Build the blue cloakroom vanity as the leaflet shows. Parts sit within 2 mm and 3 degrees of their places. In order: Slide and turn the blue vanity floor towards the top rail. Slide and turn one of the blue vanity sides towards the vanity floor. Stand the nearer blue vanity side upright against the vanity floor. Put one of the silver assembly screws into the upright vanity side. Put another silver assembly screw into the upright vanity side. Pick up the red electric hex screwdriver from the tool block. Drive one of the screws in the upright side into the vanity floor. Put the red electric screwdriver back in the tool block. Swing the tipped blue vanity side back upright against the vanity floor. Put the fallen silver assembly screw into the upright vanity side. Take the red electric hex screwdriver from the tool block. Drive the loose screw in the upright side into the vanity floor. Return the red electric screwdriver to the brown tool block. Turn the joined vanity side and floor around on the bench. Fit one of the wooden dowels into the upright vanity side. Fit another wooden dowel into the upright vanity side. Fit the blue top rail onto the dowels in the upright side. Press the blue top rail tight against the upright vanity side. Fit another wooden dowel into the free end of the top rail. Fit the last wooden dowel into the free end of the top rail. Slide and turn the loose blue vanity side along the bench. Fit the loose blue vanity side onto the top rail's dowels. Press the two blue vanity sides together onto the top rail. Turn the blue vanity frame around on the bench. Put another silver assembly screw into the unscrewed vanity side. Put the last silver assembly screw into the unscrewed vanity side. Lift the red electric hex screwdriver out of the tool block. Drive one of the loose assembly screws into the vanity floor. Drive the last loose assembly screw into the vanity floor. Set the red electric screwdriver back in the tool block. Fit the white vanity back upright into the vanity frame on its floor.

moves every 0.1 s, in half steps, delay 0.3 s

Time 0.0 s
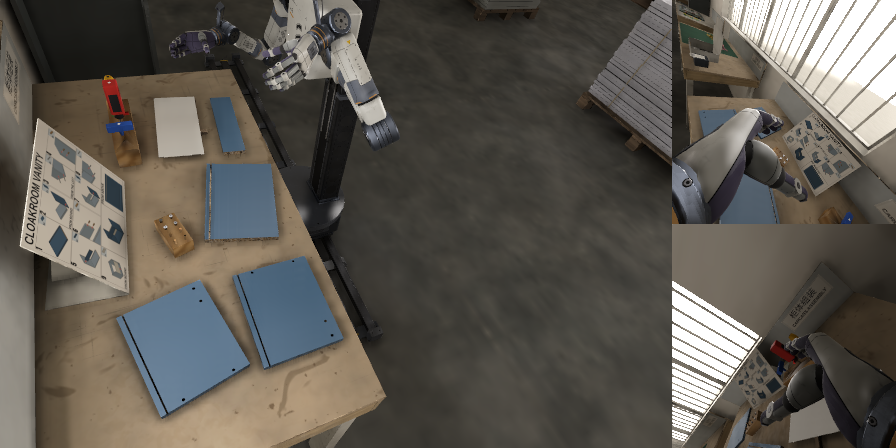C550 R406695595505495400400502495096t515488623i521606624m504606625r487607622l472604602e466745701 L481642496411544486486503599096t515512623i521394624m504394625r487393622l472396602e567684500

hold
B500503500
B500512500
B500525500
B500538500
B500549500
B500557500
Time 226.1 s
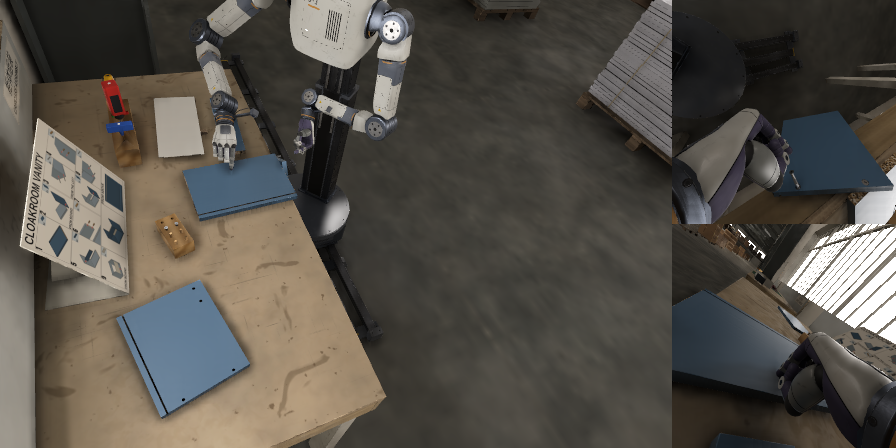C550 R452750513508588453515452413000t521544580i517550625m506544575r490541566l477539560e413701629 L505771565448523418454411504000t521456580i517452625m506456575r490460566l478461560e580725562

hold
Ri500497499 L496502493
hold
hold
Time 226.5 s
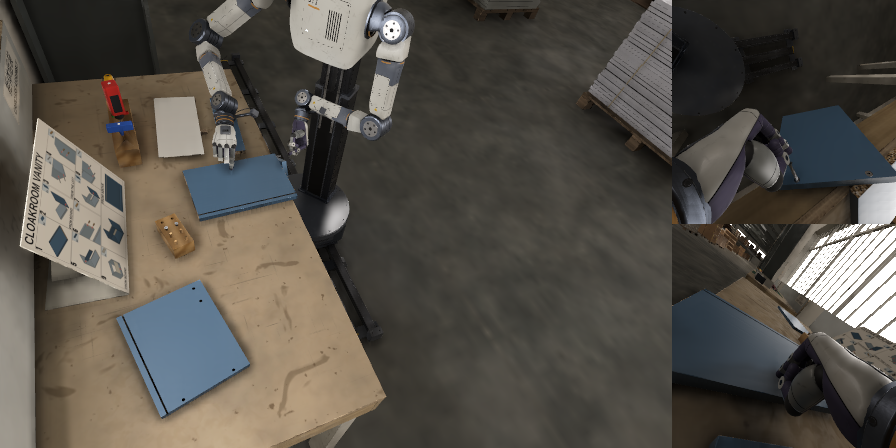C550 R452750512508588453515453413000t521544580i517550625m506544575r490541566l477539560e412701629 L501771564448524418454412504000t521456580i517452625m506456575r490460566l478461560e577725562

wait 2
Ri501496499 L496502493
L495504492
Ri501496498
Ri501495498 L496502490
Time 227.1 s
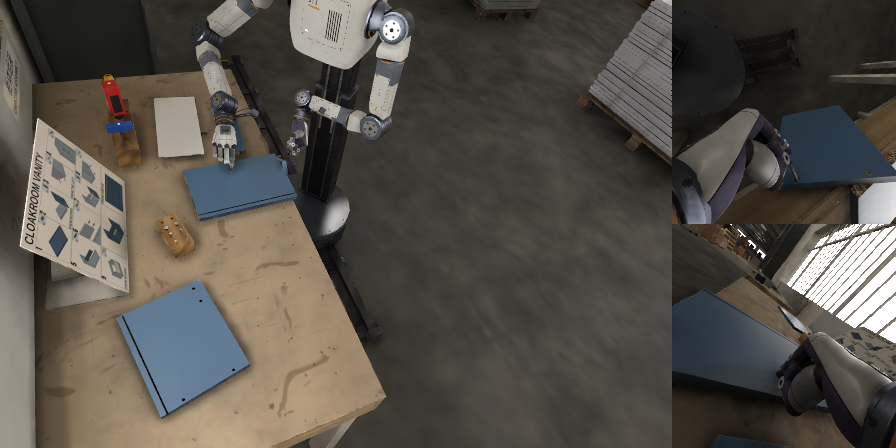C550 R452750512508588453515453413000t521544580i517549625m506544575r490541566l477539560e412701629 L501771563448524418454411504000t521456580i517452625m506456575r490460566l478461560e577725562

Ri501493497 L497502492
hold
Ri501492497
Ri501492497 L496502493
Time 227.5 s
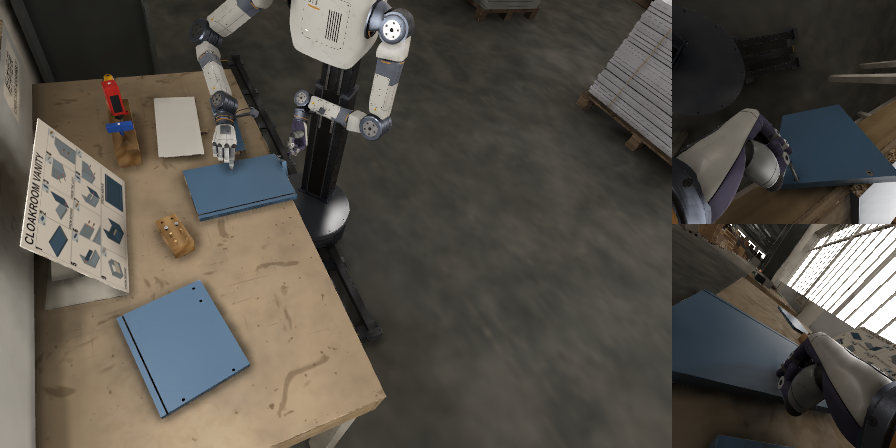C550 R452750512508588453515452413000t521544580i517551625m506544575r490541566l477539560e412701629 L501771563448524418454411504000t521456580i517452625m506456575r490460566l478461560e577725562

L491504494
Ri502491497 L486508490
L480510487
Ri501493497 L477510486
Ri501490496 L477510486
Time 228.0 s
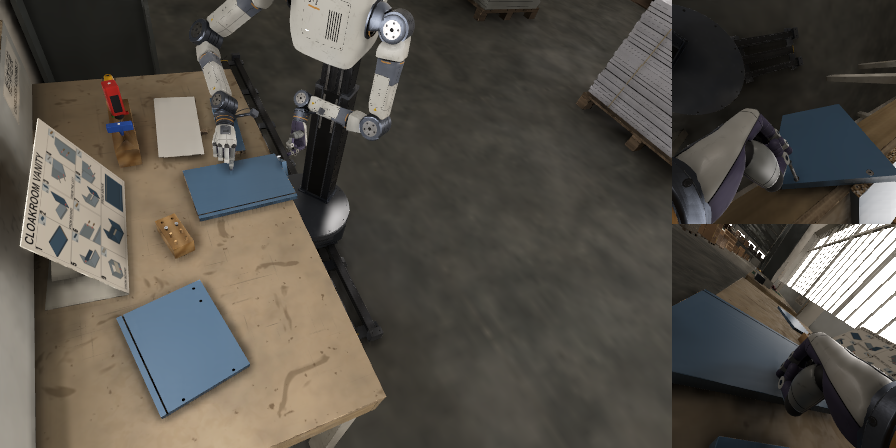C550 R452750512508588453515452413000t521544580i517550625m506544575r490541566l477539560e413701629 L500772563448524418454411504000t521456580i517452625m506456575r490460566l478461560e576725562

L481508488
Ri501492497 L485504491
Ri502490496 L490500492
L493498493
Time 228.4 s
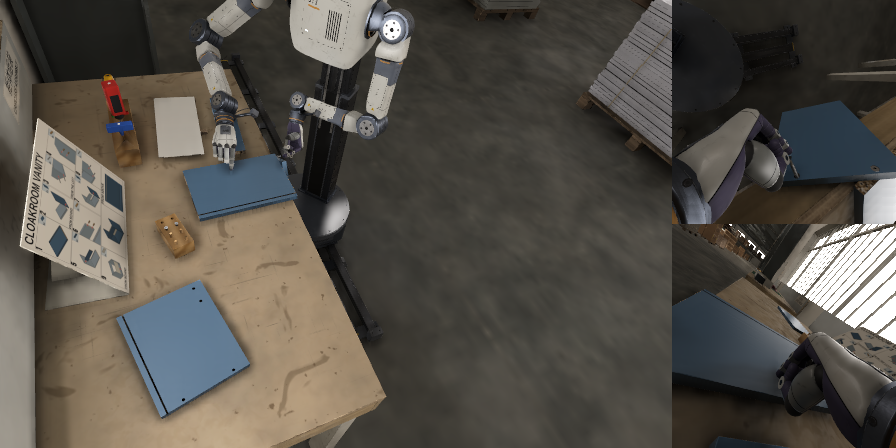C550 R452750512508588453515452413000t521544580i517550625m506544575r490541566l477539560e413701629 L496773561448524418454411504000t521456580i517452625m506456575r490460566l478461560e573725562

Ri502489496
L494498494
L494498494
L493498493
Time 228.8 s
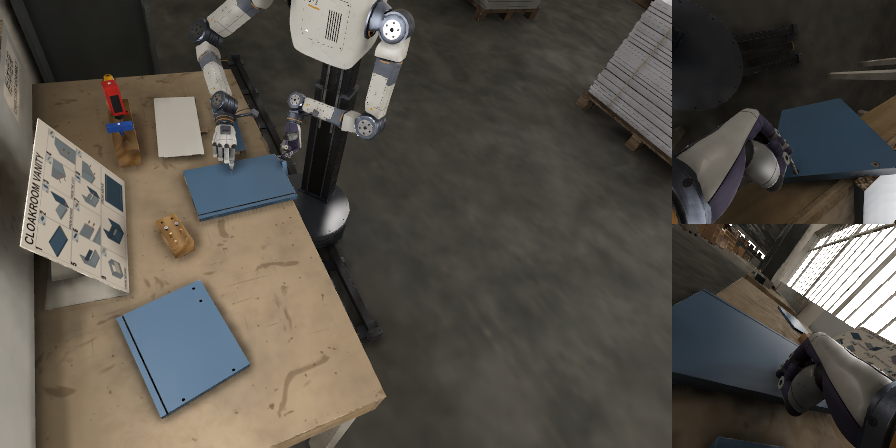C550 R452750512508588453515452413000t521544580i517549625m506544575r490541566l477539560e413701629 L494773560448524418454411504000t521456580i517452625m506456575r490460566l478461560e572725562

L494500494
L494500494i500501500
hold
Ri502491497
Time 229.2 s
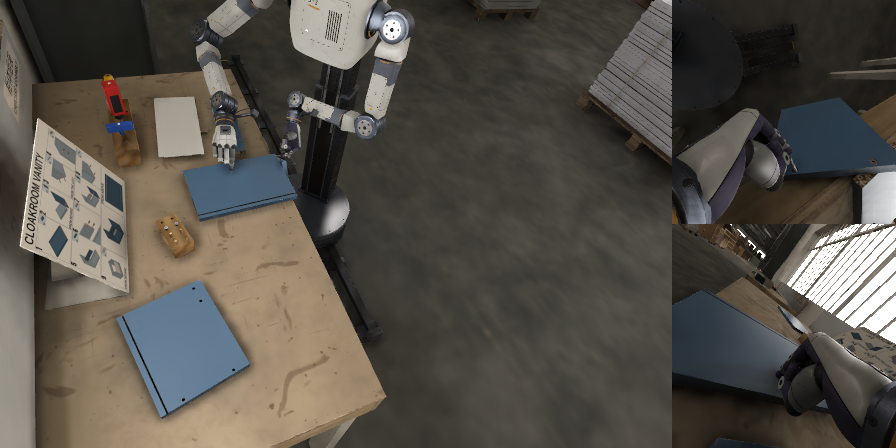C550 R452750512508588453515452413000t521544580i517548625m506544575r490541566l477539560e413701629 L494772560448524418454411504000t521456580i517452625m506456575r490460566l478461560e572725562

hold
hold
hold
L497502495
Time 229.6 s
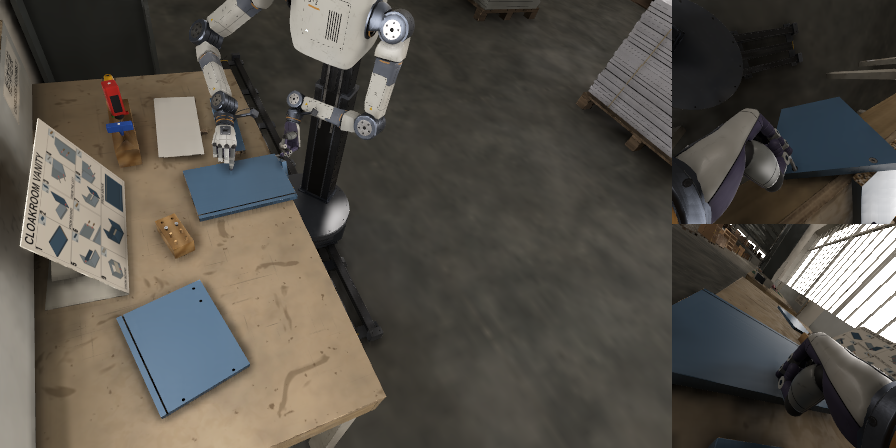C550 R452750512508588453514453413000t521544580i518549625m506544575r490541566l477539560e412701629 L493772560448524418454411504000t521456580i517453624m506456575r490460566l478461560e571725562

Ri500491496
L500502496
Ri501490496 L503502498
Ri502489495 L503502508
L497502518
Ri502488495 L484502531
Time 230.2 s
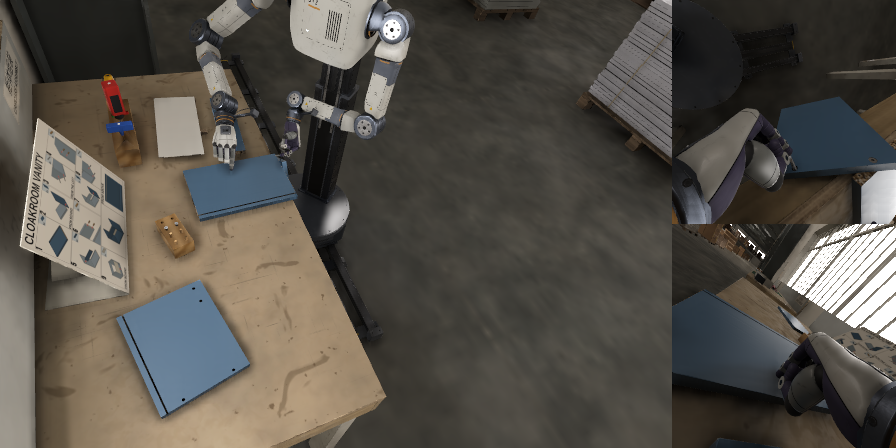C550 R452750512508588453515452413000t521544580i517550625m506544575r490541566l477539560e413701629 L494772560448524418454411504000t521456580i517453624m506456575r490460566l478461560e572725562

Ri501491496 L471502537502498499500
L460500530
Ri502490496 L456502516502498499500
Ri501491497 L453502497e465498522
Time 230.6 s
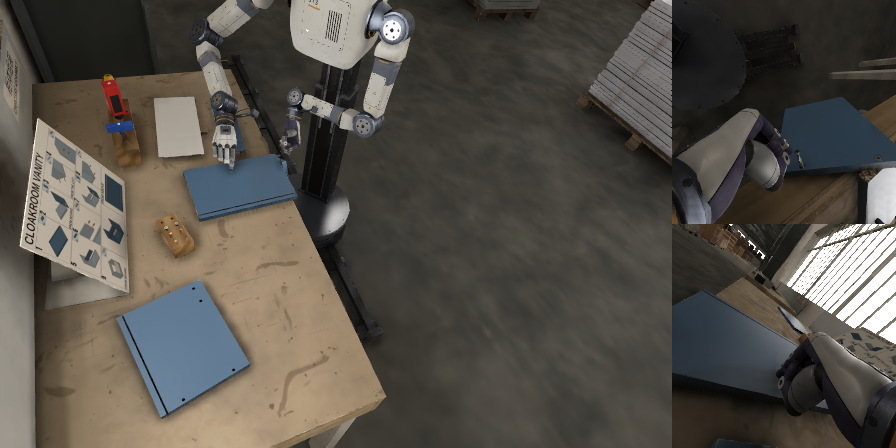C550 R452750512508588453515452413000t521544580i517549625m506544575r490541566l477539560e413701629 L492772567448524418454411503000t521456580i517453624m506456575r490460566l478461560e568726566

L452504483e472498523
Ri502487495 L456504476e476496515
Ri503486494 L464504478
L475502483
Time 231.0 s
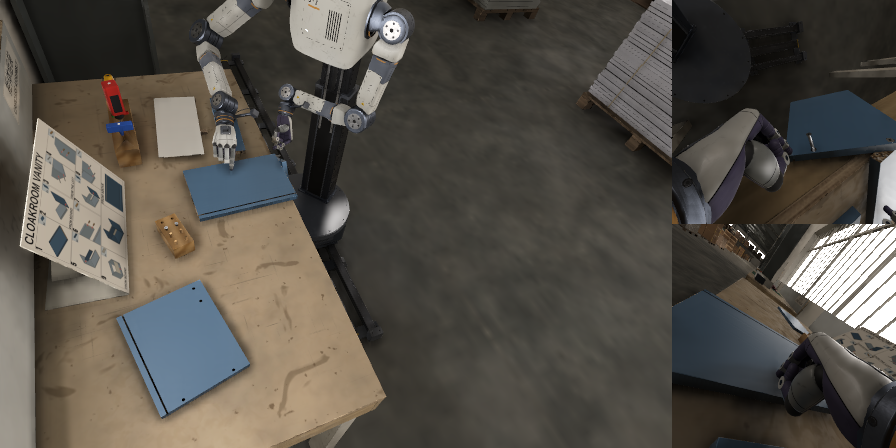C550 R452750512508588453515452413000t521544580i517550625m506544575r490541566l477539560e413701629 L483772568449524417453412503000t521456580i517453624m506456575r490460566l478461560e561725572

L484504486
Ri500486494 L493506488
L498508489500500500500
L501512490
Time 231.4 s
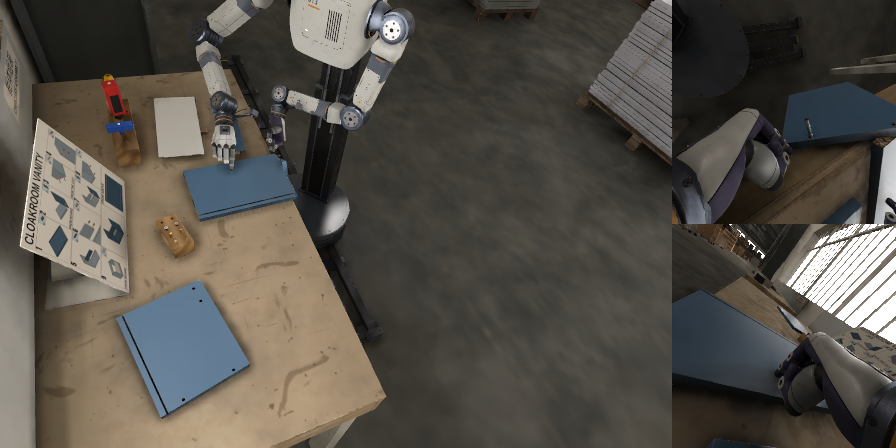C550 R452750512508588453514452413000t521544580i520549625m506544575r490541566l477539560e413700628 L478772566449525417453412503000t521456580i517453624m506456575r490460566l478461560e558724572

L501518487499500503500
L502524485498500504500
L504528483497500507500
L506530480497500507500
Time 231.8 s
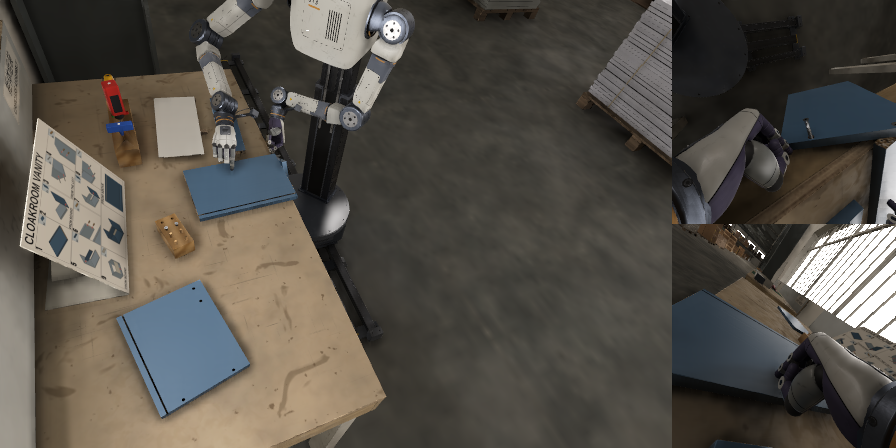C550 R452750512508588453514452413000t521544580i519548625m506544575r490541566l477539560e413700628 L478774564449524417454411503000t521456580i518454624m506456575r490460566l478461560e558724572

Ri501487495 L506530475497500507500i499494502
L508532471498500504500
L510532470498500504500i498489505
L508532469496502505500i497486507
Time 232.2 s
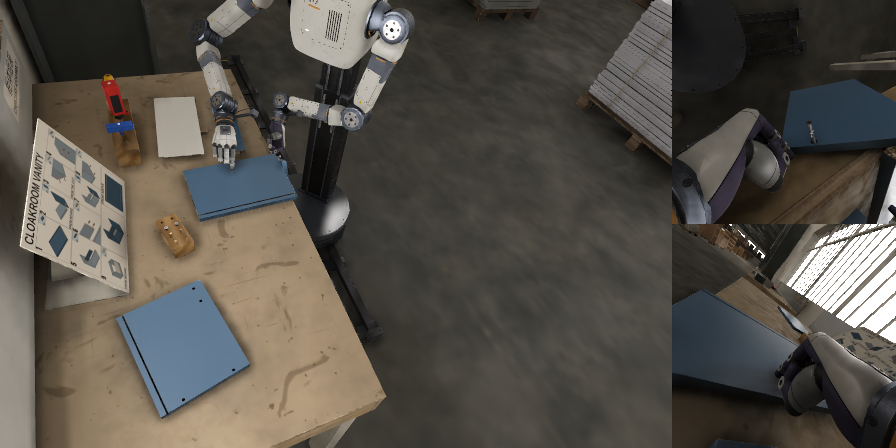C550 R452750512508588453514452413000t521544580i520549625m506544575r490541566l477539560e413700628 L479778563448519417459409506000t521456580i519464619m506456575r490460566l478461560e559725571

L507528470496502505500i497485506
L507526474498502504500i497484506
L506520480499500503500i497482506
Ri497488494 L502516485i497482505
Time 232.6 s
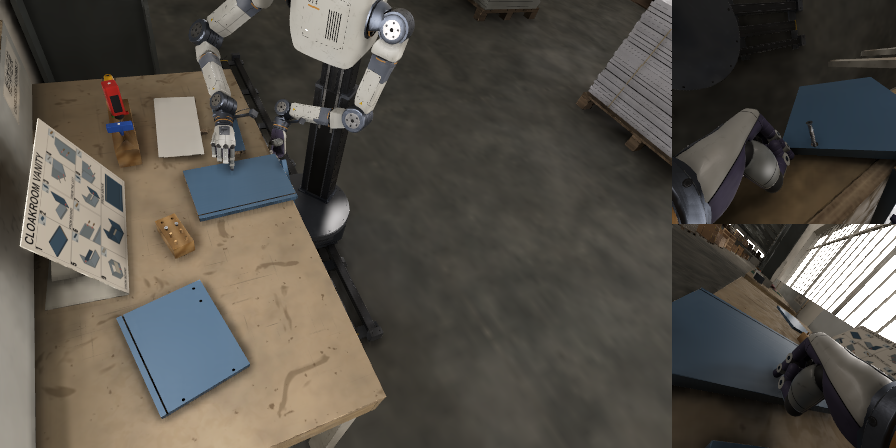C550 R451750511508588453514452413000t521544580i522547625m506544575r490541566l477539560e413700628 L480782559446514417462408509000t521457581i519460621m506456575r490460566l478461560e560725570

Ri497489495 Li497481506
Ri498489494
Li497482505
Li496479505
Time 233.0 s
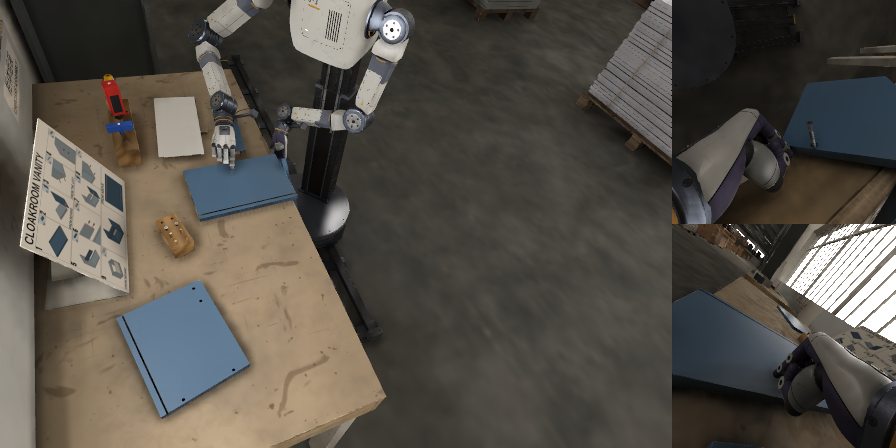C550 R452750511508588453514452413000t521544580i521547624m506544575r490541566l477539560e413700628 L481784557446512417464407510000t521457580i518458622m506456575r490460566l478461560e561725569

Ri503489495 L500512488500500500500i496478505
L504520483499502503500
Ri502490495 L510530475498504504500
Ri502490495 L516540466495506508500
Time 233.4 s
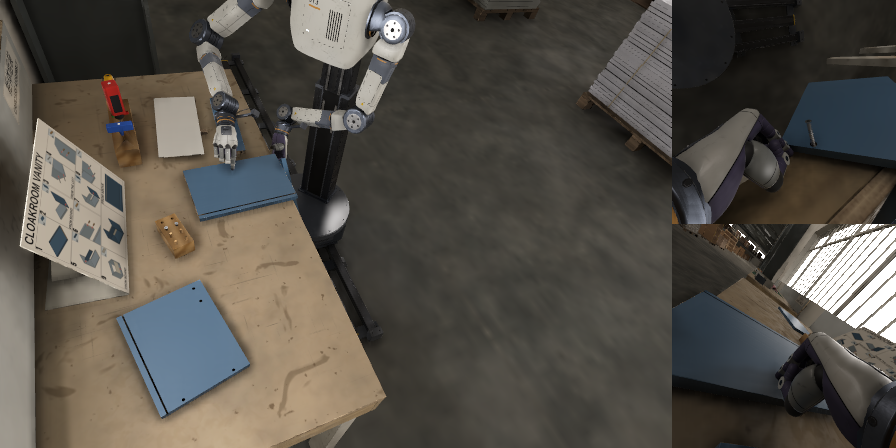C550 R453750512508588453515452413000t521544580i517546624m506544575r490541566l477539560e413701628 L481784557446512417464407510000t521456580i518456623m506456575r490460566l478461560e561725569

Ri502491495 L520544457494506509500i496479505
Ri500492496 L523546450493506507500
Ri498493496 L523540447493506507500i496476505
L526536443492508505500
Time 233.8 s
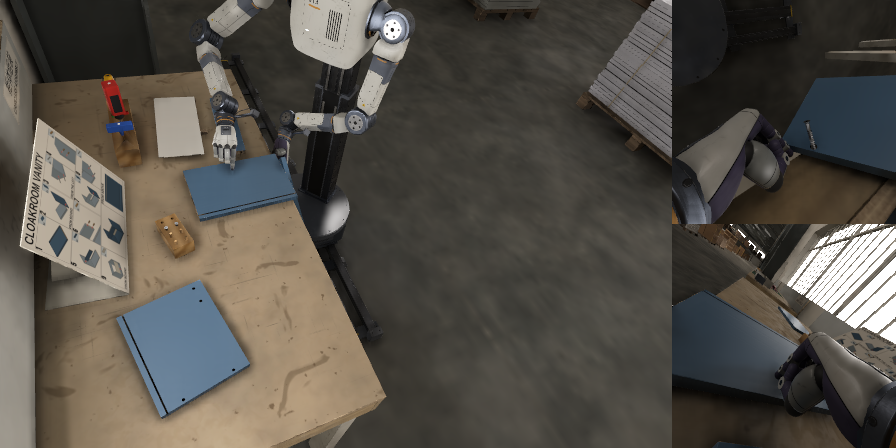C550 R452750512508588453514452413000t521544580i520547624m506544575r490541566l477539560e413700628 L483789552443505418470406515000t521456580i518458622m506456575r490460566l478461560e564725566

Ri501489495 L526534441492508505500i495474506
L525532439493508504500i495473506
L523528443492508503500i495472506
L522524448494506502500
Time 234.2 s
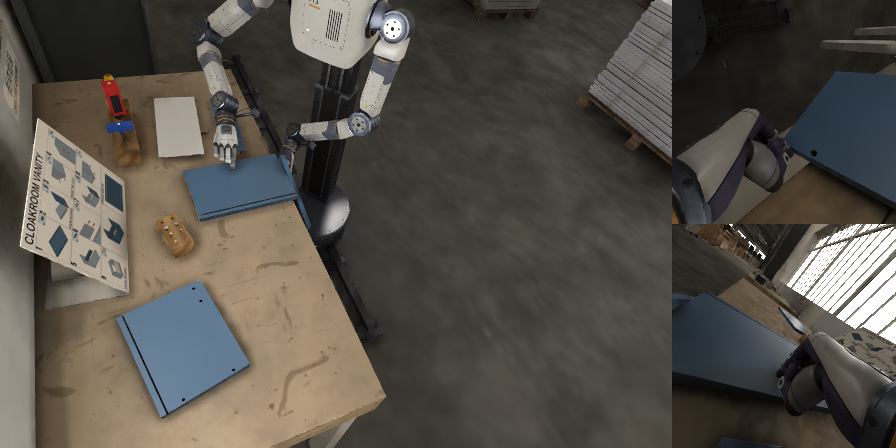C550 R453750512508588453515452413000t521544580i517550625m506544575r490541566l477539560e413701629 L487793544439496421476406523000t521456580i518458622m506456575r490460566l478461560e566724562

Ri501487495 L516520459497504499500
L511518469
Ri502483494
Li494468507
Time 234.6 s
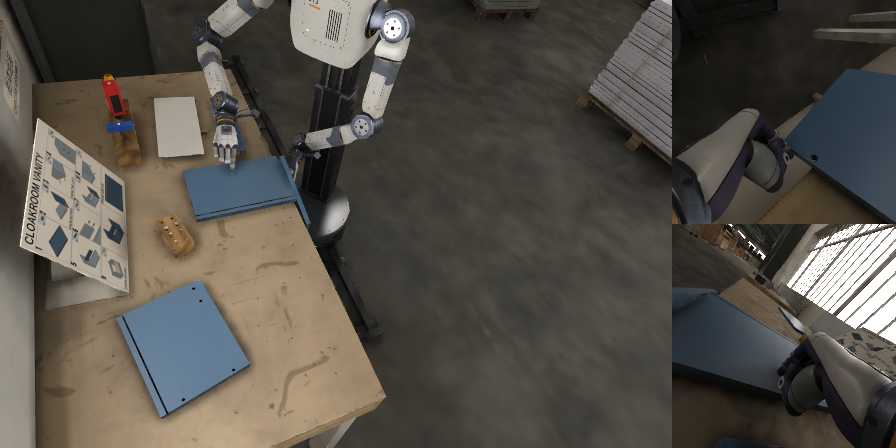C550 R453750512508588453515452413000t521544580i516555626m506544575r490541566l477539560e413701628 L490795537435490425480407530000t521456580i519461621m506456575r490460566l478461560e569724559

Ri503480493 Li494467507
Li494466507
Ri504480493 Li494465507
Ri504479492 Li494464507
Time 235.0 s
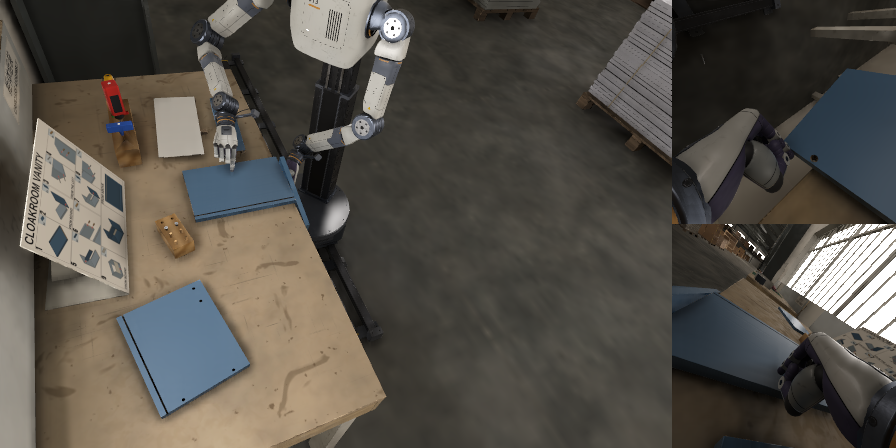C550 R453751512508588453515452414000t521544580i516556627m506544575r490541566l477539560e413701629 L491795537434490425480407530000t521457580i519461621m506456575r490460566l478461560e569724558

Ri504478492 Li494463507
Ri503476490
hold
Ri506476490
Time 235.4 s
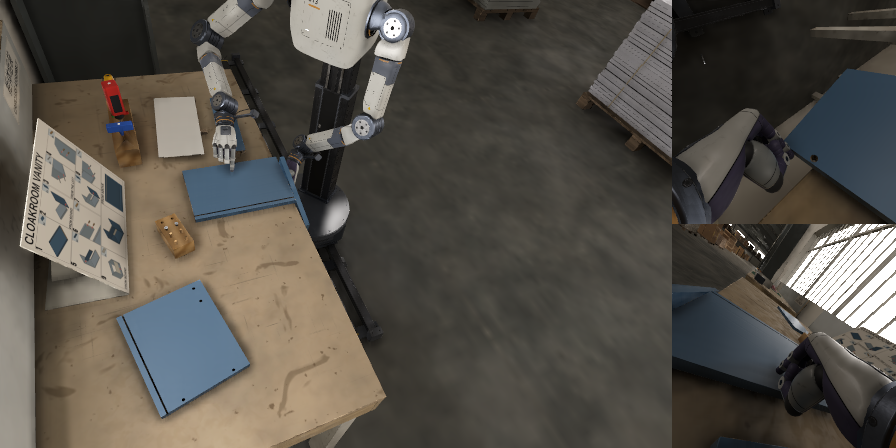C550 R453751512508588453515452414000t521544580i516555626m506544575r490541566l477539560e413701628 L491795537434490425480407530000t521457580i519461621m506456575r490460566l478461560e569724558

Ri507475490
hold
Ri508473488 L506516484
Ri508475488 L505514485502498499500
